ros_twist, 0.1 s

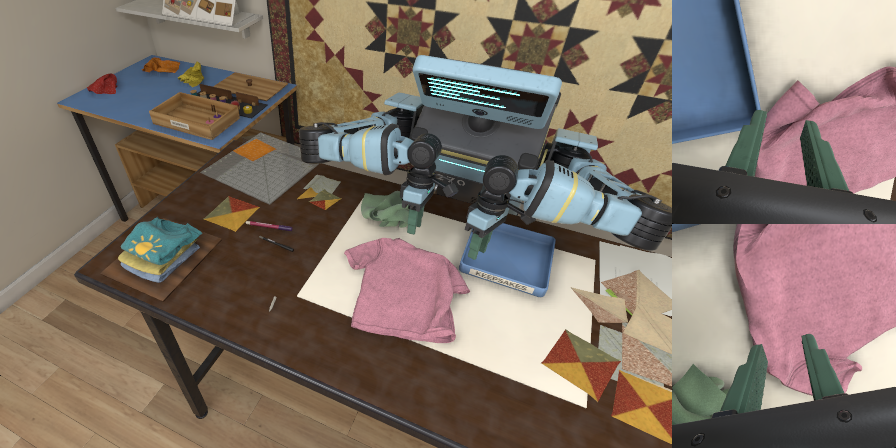R 423 -65 115, 21 6 -98, 98 -2 21, 33. L 442 105 119, 18 1 -98, 94 -31 17, 33. Base. Camera 1265 152 900, -65 -35 -68, -46 89 -1

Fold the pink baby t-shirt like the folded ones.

right_twist: {linear: {x: 0.005, y: 0.012, z: -0.001}, angular: {x: 0.08, y: 0.05, z: -0.31}}
right_gripper: {position: 0.033}
left_twist: {linear: {x: 0.052, y: -0.001, z: 0.006}, angular: {x: 0.06, y: 0.09, z: -0.24}}
left_gripper: {position: 0.033}
cmd_vel: {linear: {x: 0.000, y: 0.000}, angular: {z: 0.00}}
